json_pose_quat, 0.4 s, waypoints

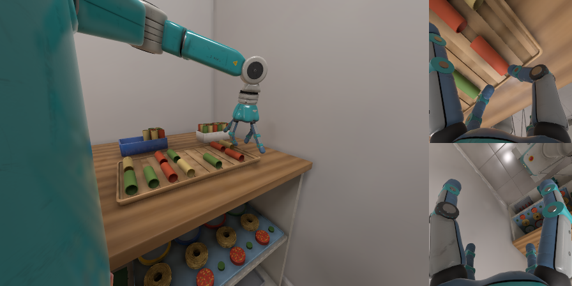R 451 -178 347, 0 0 -100, 0 100 0, 126, tips 0 -73 123, 72 0 123, 0 72 123, -72 0 123. L 504 373 79, 2 14 -99, 99 -12 0, 32, tips 0 23 123, 93 0 112, 0 -23 123, -90 0 114. Base. Head 50 17. Camera 138 72 218, 61 74 -30, 77 -64 0
{"right": {"position": [0.451, -0.178, 0.347], "rotation": [0.001, 0.000, -1.000, 0.000], "gripper": 0.126, "thumb": [0.000, -0.073, 0.123], "index": [0.072, 0.000, 0.123], "middle": [0.000, 0.072, 0.123], "ring": [-0.072, 0.000, 0.123]}, "left": {"position": [0.504, 0.373, 0.079], "rotation": [0.045, -0.746, -0.662, -0.053], "gripper": 0.032, "thumb": [0.000, 0.023, 0.123], "index": [0.093, 0.000, 0.112], "middle": [0.000, -0.023, 0.123], "ring": [-0.090, 0.000, 0.114]}, "base": [0.000, 0.000, 0.000], "head": [0.880, 0.300]}

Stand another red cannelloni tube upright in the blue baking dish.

{"left": {"position": [0.503, 0.374, 0.072], "rotation": [0.044, -0.745, -0.663, -0.053], "thumb": [0.000, 0.022, 0.123], "index": [0.096, 0.000, 0.109], "ring": [-0.095, 0.000, 0.109]}, "base": [0.000, 0.000, 0.001], "head": [0.878, 0.299]}
